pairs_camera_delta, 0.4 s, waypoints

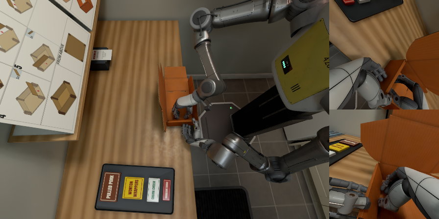R 93 37 815, 0 66 75, -99 -12 11, 20, tips 16 34 134, 24 70 135, 6 71 135, -11 71 131. L 124 71 762, -15 -82 54, 51 -54 -67, 47, tips 13 -19 134, 25 -83 135, 7 -81 135, -12 -83 131. Base. Camera 814, 3 -34 -94

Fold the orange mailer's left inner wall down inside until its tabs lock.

R: position x=+0 y=-1 z=+0 rotation rx=-2.2 ry=+0.3 rz=+0.9 grip=+1 thumb thumb_x=-1 thumb_y=-2 thumb_z=+0 index index_x=+1 index_y=+0 index_z=+0 middle middle_x=+0 middle_y=-1 middle_z=+0 ring ring_x=+0 ring_y=-1 ring_z=+0 | L: position x=-1 y=-1 z=-1 rotation rx=-0.3 ry=+0.6 rz=+0.3 grip=-1 thumb thumb_x=+0 thumb_y=-1 thumb_z=+0 index index_x=+0 index_y=+2 index_z=+0 middle middle_x=+0 middle_y=-1 middle_z=+1 ring ring_x=+0 ring_y=+0 ring_z=+0 | base forward=+0 left=+0 turn_left=+0.0
